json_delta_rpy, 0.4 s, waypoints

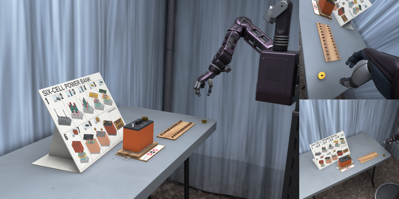R 378 40 142, 0 0 -100, 69 72 0, 35, tips 12 16 105, 20 64 105, 5 64 106, -8 34 55, -18 33 50. Base. Camera -324 1573 505, 54 -81 -23, -83 -56 3

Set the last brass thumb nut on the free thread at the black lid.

{"arm": {"position": {"x": -12.1, "y": 10.3, "z": -6.4}, "rotation": {"roll": 0.5, "pitch": -0.1, "yaw": 16.0}, "thumb": {"thumb_x": 0.1, "thumb_y": -0.2, "thumb_z": 0.0}, "index": {"index_x": 0.0, "index_y": 0.3, "index_z": 0.7}, "middle": {"middle_x": 0.0, "middle_y": 0.1, "middle_z": 0.0}, "ring": {"ring_x": 0.0, "ring_y": 0.2, "ring_z": 0.0}, "little": {"little_x": 0.2, "little_y": 0.2, "little_z": -0.6}}, "base": {"forward": -0.1, "left": -0.1, "turn_left": 0.0}}
